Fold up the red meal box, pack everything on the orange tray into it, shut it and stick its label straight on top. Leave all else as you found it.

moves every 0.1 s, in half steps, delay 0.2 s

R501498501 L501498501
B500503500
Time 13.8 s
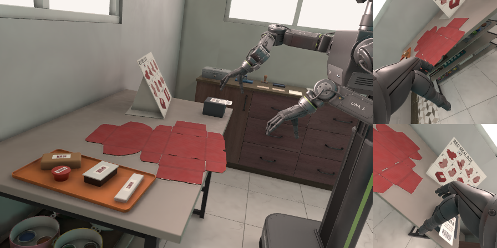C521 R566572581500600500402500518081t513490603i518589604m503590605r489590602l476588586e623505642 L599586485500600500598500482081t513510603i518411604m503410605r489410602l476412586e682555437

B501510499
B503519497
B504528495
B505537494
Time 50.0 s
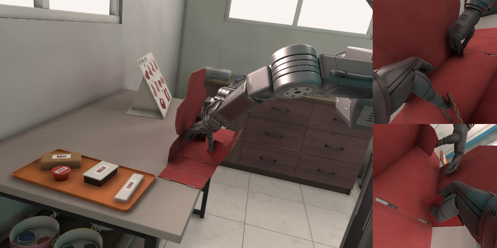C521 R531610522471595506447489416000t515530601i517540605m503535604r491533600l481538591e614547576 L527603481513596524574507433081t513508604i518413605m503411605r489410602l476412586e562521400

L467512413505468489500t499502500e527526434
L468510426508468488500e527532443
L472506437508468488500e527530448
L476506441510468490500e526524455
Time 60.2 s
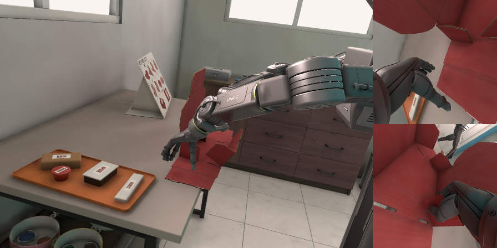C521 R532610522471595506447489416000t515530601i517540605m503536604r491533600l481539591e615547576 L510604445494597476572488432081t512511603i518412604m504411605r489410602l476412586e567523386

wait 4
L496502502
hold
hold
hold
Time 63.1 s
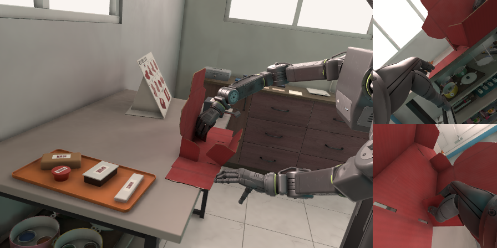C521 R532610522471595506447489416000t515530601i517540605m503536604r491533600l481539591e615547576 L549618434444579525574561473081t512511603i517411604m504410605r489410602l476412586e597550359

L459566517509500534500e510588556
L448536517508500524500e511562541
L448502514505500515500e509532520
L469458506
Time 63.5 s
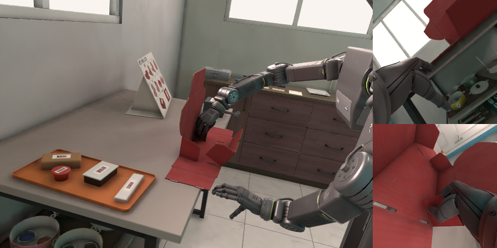C521 R532610522471595506447489416000t515530601i517540605m503536604r491533600l481539591e615547576 L546631435427562530557579477081t512511603i517411604m504410605r489410602l476412586e597566369

R500522500 L493424499500500500500
R500510500 L503404497497502494500
R503496500 L501398501497506492500m499499500
R503496500 L505394515494508489500
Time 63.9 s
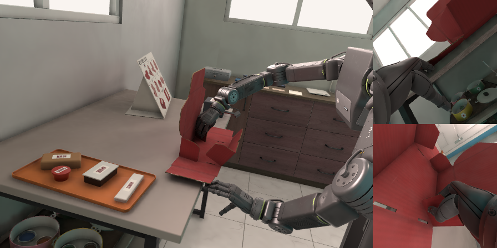C521 R532610522471595506447489416000t515530601i517540605m503536604r491533600l480539591e615547576 L540627437424556531552583479081t512511603i517411604m504411605r489410602l476412586e598567368

L511390529494512486500
L514394544493514485500m500498500
L514402555493514485500
R503502497 L520418577494514486500i501498499e475478506
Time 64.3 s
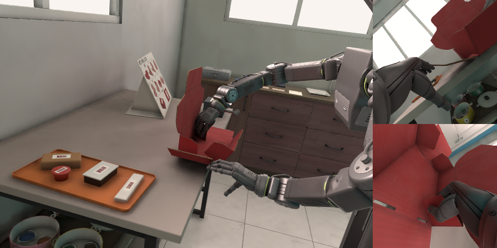C521 R531609522473596506447490416000t516530601i518540605m503536604r491533600l478539592e615546577 L541609439429563532557578474081t512511603i517412605m503411605r489410602l476412586e600555360

R501504499 L529432597493512487500i501497499
R501508499 L531450595493510487500
R500514500 L527466579494508489500i501497499
R501522501 L518482548496506493500
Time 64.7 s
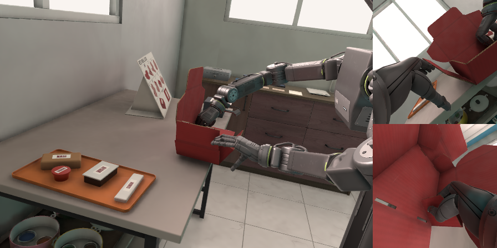C521 R532609522473596506447490416000t516530601i518540605m503536604r491533600l478539592e615546577 L544594451438570534562571466081t512511603i517412605m503410606r489410602l476412586e596550359

R501528501e493508490
R501528501
hold
R500526503 Li502499500
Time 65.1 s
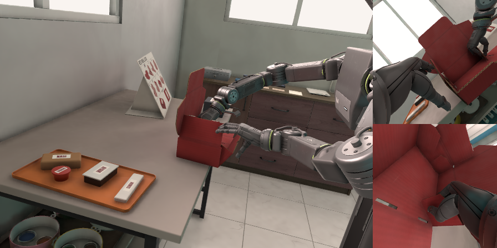C521 R532610521472596506447489416000t516531601i518540605m503536604r491533600l479539592e615547576 L548590461442574534564567462081t512511603i517410604m503410606r489410602l476412586e592553364

hold
Li502500500
hold
L497502511501502501500
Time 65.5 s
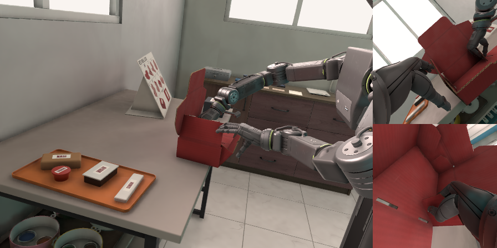C521 R532610521471596506447489416000t516531601i518540605m503536604r491533600l480539592e614546576 L548590461442574534564567462081t512511603i518410604m503410606r489410602l476412586e592553364

L494506527503506506500
L488512544504508507500
L486520558504506507500i501500500
L472518556501504501500
L450508541496502496500e468508536
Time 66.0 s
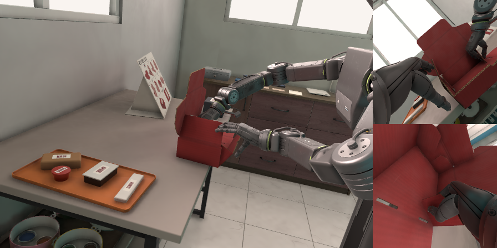C521 R532610521471596506447489416000t516531601i518540605m503536604r491533600l479539592e614546576 L547591464441572537561569462081t513511603i518411604m503410606r489410602l476412586e590555366

L443502531491502489500e464488529
L454506531487500482500e461484532
L473512535482500475500t500498501i502502501
L487518534478500468500
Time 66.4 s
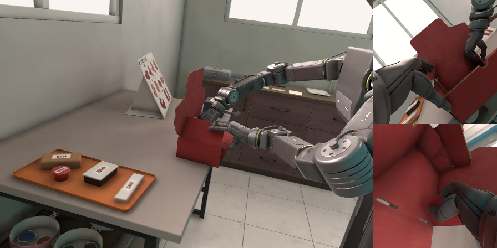C521 R532610521471596506447489416000t516531601i518540605m503536604r491533600l479539592e614546576 L541592471443573537561568460081t513512603i517410604m503410606r489410602l476412586e586558373

L492520531476500464500
L492520526475502462500t501496502i501503501
L489520520474502461500
L489522517474500461500t501496501i501503500
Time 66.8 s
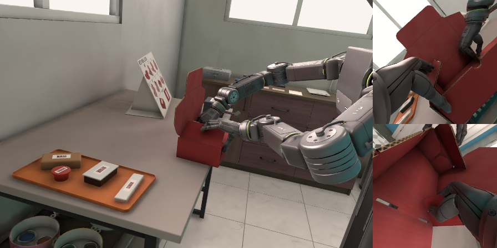C521 R532610521471596506447489416000t516531601i518540605m503536604r491533600l479539592e614546576 L538595476456585529571553454081t512512602i518410604m503410606r489410602l476412586e579555379

L489524512475502462500
L490526504475506465500i500502500m501501500e470466529
L494522494479514472500e480464509
L501514482485526481500t500498501i499498500m501503500
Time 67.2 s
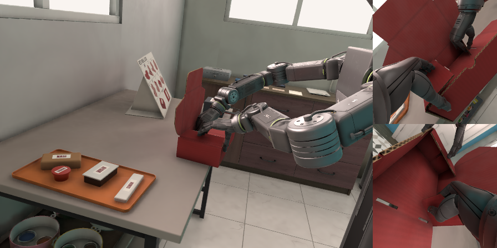C521 R532610521471596506447489416000t516531601i518540605m503536604r491533600l479539592e614546576 L538598479476596516580529447081t513511603i519413604m503408605r489410602l476412586e573551385

L508508474490536488500m500503500r500501501
L512506470494542492500i499498500
L508508474496544493500t499500500r500504502
L498510479494544494500m499504501r500506502
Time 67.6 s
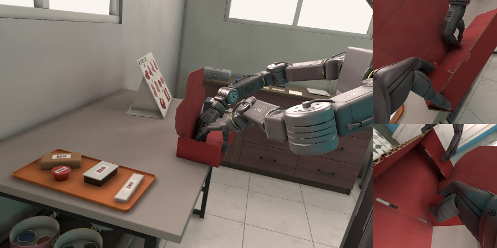C521 R532610521472596506447489416000t516531601i518540605m503536604r491533600l479539592e614546576 L538600477489599508575513435081t514509604i518412604m504408605r490406601l476412586e571545385

L488510483494544494500m499505501
L487512485494544494500r500507502
L486512486496542496500t499501499m500505501r500507502e487458507
L484512488496542496500r500507502e486460512
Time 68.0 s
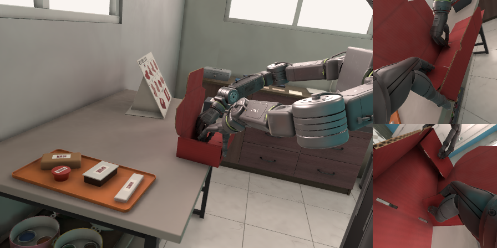C521 R532610521472596506447489416000t516531601i518540605m503536604r491533600l479539592e614546576 L539601473494600508555510417081t513509604i518411604m503409605r489407601l476412586e572539381

L479510491494542497500m500504501e485472519
L476510494494544497500t500501500r500506502
L473510496494544497500
L473512496494544497500m500501500r500504502
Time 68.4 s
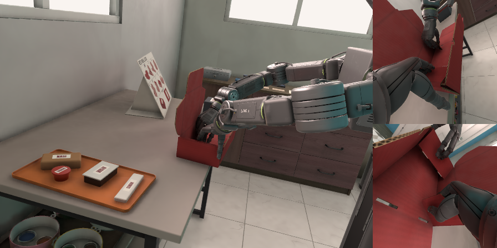C521 R532610521472596506447489416000t516531601i518540605m503536604r491533600l479539592e614546576 L536602471497600507532508406081t512510603i518411604m503412605r489410602l476412586e570533382

L474510498493544499500m500499500
L475510501493544499500r499502501
L473508502493544499500m499499500
L472508504493544499500m499499500r499501500
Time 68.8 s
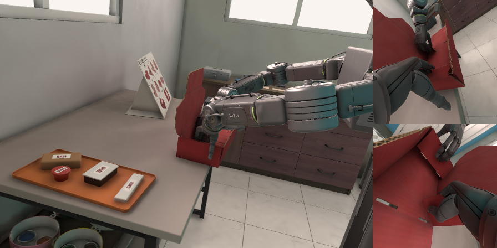C521 R532610521472596506447489416000t516531601i518540605m503536604r491533600l479539592e614546576 L532603471499600505507505400081t512510603i518411604m504413606r491412603l476412586e568535386

L476512502494544500500r499501500
L489520500496540499500m500499500e487514543
L499522499497530500500r499500500
Lr499500500
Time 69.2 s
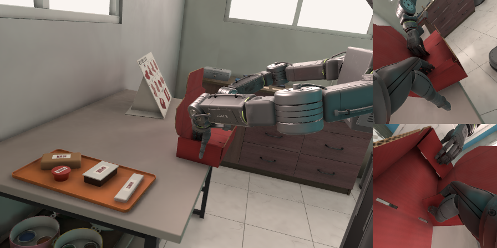C521 R532610521472596506447489416000t516531601i518540605m503536604r491533600l479539592e614546576 L528603471500600501480501402081t512510603i518411604m503411605r490412603l476412586e565539394

hold
L500506500r500499500
Lm501502501
hold
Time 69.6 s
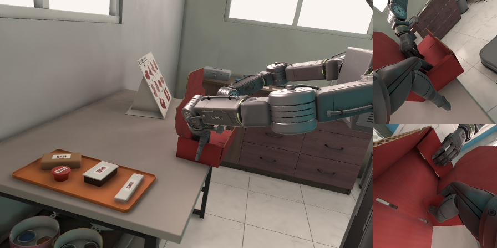C521 R532610521471596506447489416000t516531601i518540605m503536604r491533600l479539592e614546576 L528606471500600501467501405081t512510603i518410604m503409605r488411603l476412586e564540397

L500504500t500498501r501503500l501502501
L500508500t500492501m500501500r501508500l501506503
L500512500t500488501r501511499l501508504
L502512504t500489501r500498500
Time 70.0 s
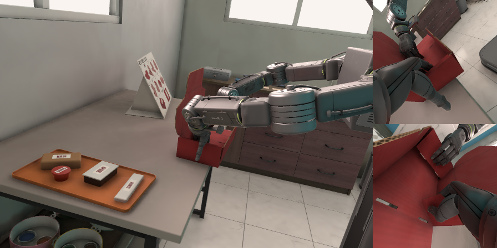C521 R532610521471596506447489416000t516531601i518540605m503536604r491533600l479539592e614546576 L528606471500600501467501405081t513509604i518410604m503409605r489412603l476413586e564541397

L502510507l500506503
L503510511t500495500l500508502
R500524503 L502510513l500510502
R500518503 L502508513t500498498l500499500
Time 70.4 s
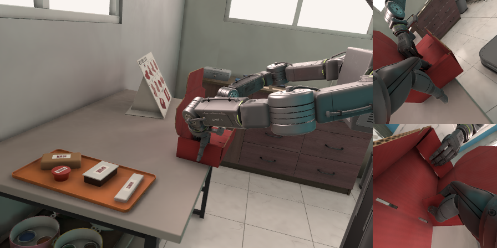C521 R532610521471596506447489416000t516531601i518540605m503536604r491533600l479539592e614546576 L528608471500600501467500405074t513496607i518410604m503410605r489411602l477422591e564541398

R500510503 L502506513t500493499l500495499
R500502503 L502504510t500487500
R500496503 L503502508t500485500
R501494501 Lt500485500
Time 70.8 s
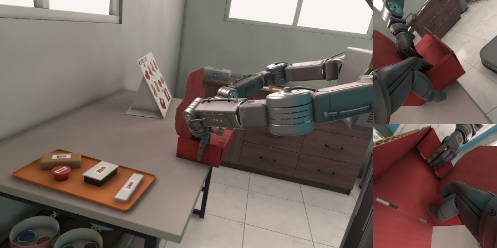C521 R532610521472596506447490416000t516531601i518540605m503536604r491533600l480539592e614546576 L529609474500600500467500405068t513491604i518411604m503410605r489411602l477421590e564542399

L503500503t500488500m500501500l500498499
Rt503532481i497475485m502489492 L503502503t500494498i500505501m500504500l500496498
R503500500 Lt501494498i500506502
L504504501497500500500t501489497i500509503m500508501r500501500l499499500
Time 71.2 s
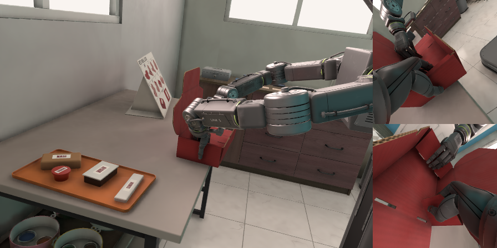C521 R532609522473596506447490416000t516531601i518540605m503536605r490534601l478539592e614546577 L529609474500600500467500405055t513478605i518411604m503410605r489411602l477420590e564542399

L503502500496500502500t501487497
L501504499t501486496m500504500
L500504497t501487496i499504501r500501500
L501504496497500500500t501487496i499504501m500501500
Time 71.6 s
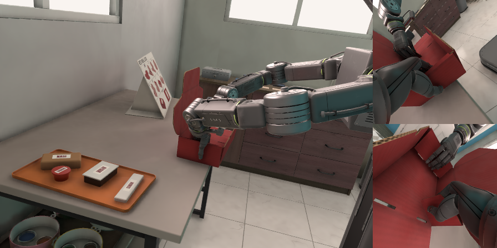C521 R532609522473596506447490416000t516531601i517540605m504536605r490534600l478539592e615545577 L529610474500600499468499405046t513475604i518417606m503416606r489412602l477419589e564542400

L500504494496500502500t500487496i499505501m500502500r500502500
L500504494i500506501m500503500
L500504494494500503500t501489496i500506501r500502500
L500504492494500503500t501489496i500506501m500502500r500502500
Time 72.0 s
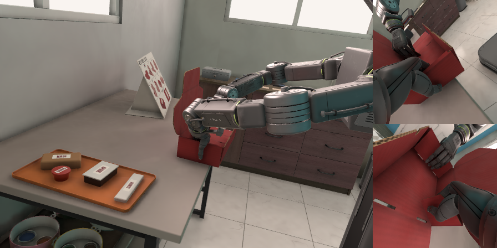C521 R532609522473596506446490416000t516531601i517540605m504536605r490534600l478539592e615545577 L528610473499600497468497405040t513470603i517419607m503418606r489413602l476419589e564542400

L500504492493500502500t501489496i500507500m500502500r500502500
L500504492i500507501m500502500r500502500l500501500
Rt502533479i497476485l499501500 L498504493496502502500t500492497i500507500m500503500r500503500
L500502494496502502500t500492498i500508500m500503500l500499500
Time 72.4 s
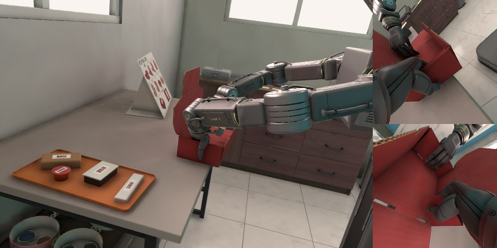C521 R532609522473596506446490416000t516531601i517540605m504536605r490534600l478539592e615545577 L528611472498600494468493406030t514464601i518423607m503421605r489416602l476419590e564541400

Li500508500m500503500r500503500l500501501
Lt501492498i500510500m500503500r500503500l500502501
Lt501491496i500512499m500504499r500503500l500499500
Lt501489495i500513499m500505499r500504500l500501500
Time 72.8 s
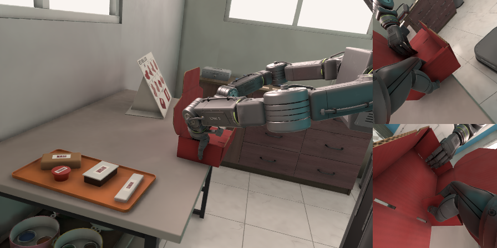C521 R532609522473596506447490416000t516531601i518540605m504536605r490534600l478539592e615545577 L528611471497600492467491406025t513461601i518424607m503423605r489419602l477420590e563541400

Lt501488495i500513499r500504500
Lt501487494i500514499m500505500r500504500l500503501
Lt501486494i500514499m500505500r500504500l500502501
Lt501485493i499515499m500506500r500504500l500502501
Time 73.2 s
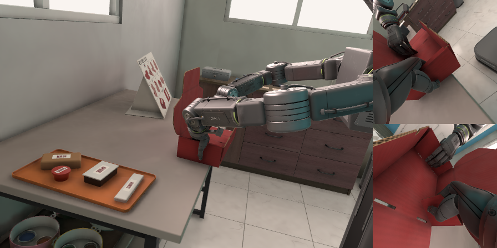C521 R532609522473596506447490416000t516531601i518540605m504536605r490534600l478539591e615546577 L527611471497600492467491406022t513460601i518427606m503426605r489424602l477424591e563541400

Lt502484492i499516498r500505500
Lt502483491i500516497m500506499r500505500
L503500500499500501500t502482491i500517497m500506499r500505500
L504498498493498504500t502480490i500517497m500506499r500505499
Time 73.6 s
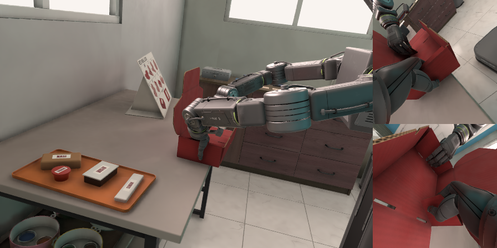C521 R532609522473596506447490416000t516531601i518540605m504536605r490534600l478539591e615546577 L527611470497600492467491406016t513458601i517431606m503429605r489429602l477426592e563541400

L506498497490498504500t502480490i499517497m500506499r500505499
Rr501498498l497501501 Lt502479489i499517496m500506499r500505499
Lt502479489i499517495m500506499r500505500
Lt502477488i500519495m500507499r500505500
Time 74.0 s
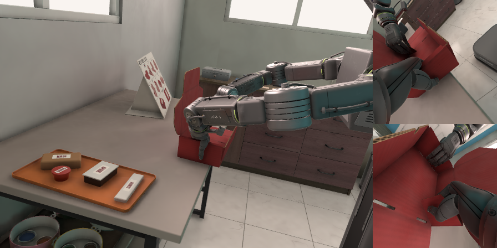C521 R532609522473596506446490416000t516531601i518540605m504536605r491534600l478539591e615546577 L528611470496599488468487406005t513454600i517437605m503435604r489435601l477426592e563540400

Lt503474486i500520494m500508499
Ri497477486r500499499 Lt504472483i500521493m500508498r501505499
Lt505470480i500523492m501511497r501506499
Lt506469478i500524492
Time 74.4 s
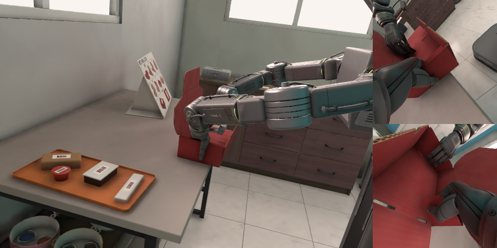C521 R532609522473596506447490416000t516531601i518540605m504536605r491534600l478540592e615546577 L528611470495599487468487406004t513454602i517437605m503437605r489437602l477426592e563539400

Lt505468477l500501500
hold
hold
L503506500t504471480i498522492m500510497r500505499l500501500
L503512500t502478487i498518494m500507498r500504499
